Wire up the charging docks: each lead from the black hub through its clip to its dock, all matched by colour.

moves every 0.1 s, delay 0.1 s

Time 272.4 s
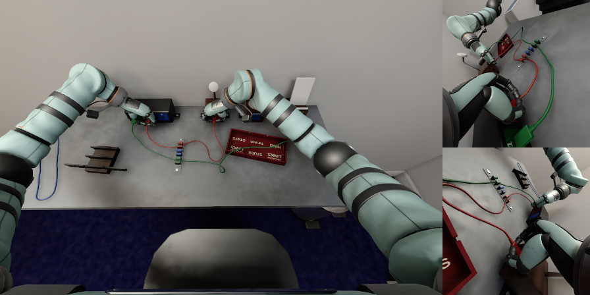C559 R495621350498598518400498497001t518529589i516546592m506538553e568589294 L436622347499600500400499505000t516468591i516456592m505463557e393578281 E500550

R502499507 Lt499494497i501506496
Lt500493496i502507496
R503499504i506477481 Lt499495497i501505497
R503499501
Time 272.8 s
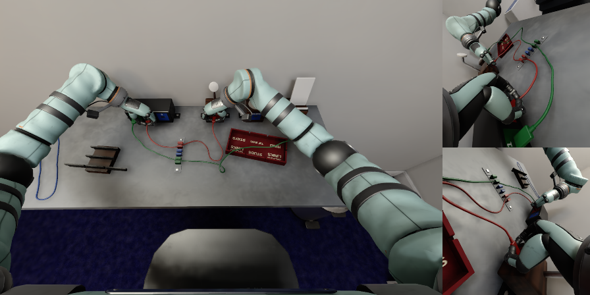C559 R495621351498598518400498497000t519529589i516546592m506538553e568589295 L436622347499600500400499505000t516469591i518456592m506463557e393578282 E500550

R503499498500500499500
R503499498t498522486 Lt499494497i500506496
Lt499493497i501507496
hold
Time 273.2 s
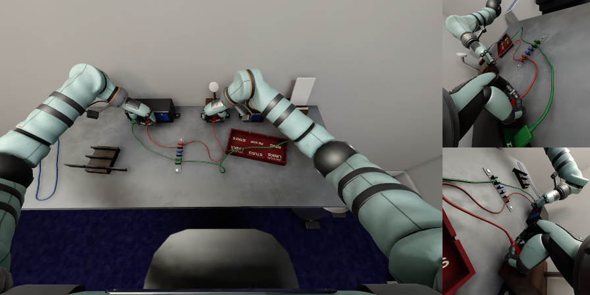C560 R495621350498598519400499496000t518529589i515546592m506538553e569589294 L436622346499600500400499505000t516469591i516456592m506463558e393578281 E500550

R502499500 Lt500492496i502508496
Rt499517490i504481486 Li502507496
R502499499t499506497i501492496 Lt499496498i501503498m500500501
Rt500499500i500500501 L501499499t498504500i499494499m500500503
